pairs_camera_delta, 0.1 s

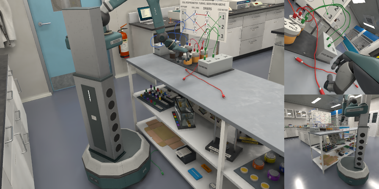R 289 -220 1585, 22 89 40, 97 -17 -16, 10, tips 17 29 106, 18 65 108, 6 44 74. Base. Camera 1437, -8 -89 -44

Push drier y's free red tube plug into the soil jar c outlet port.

position x=-7 y=+32 z=-25 rotation rx=+7.0 ry=+8.3 rz=+6.3 grip=+1 thumb thumb_x=+0 thumb_y=+0 thumb_z=+0 index index_x=+0 index_y=+0 index_z=+0 middle middle_x=+0 middle_y=+0 middle_z=+0 | base forward=+0 left=+0 turn_left=+0.0
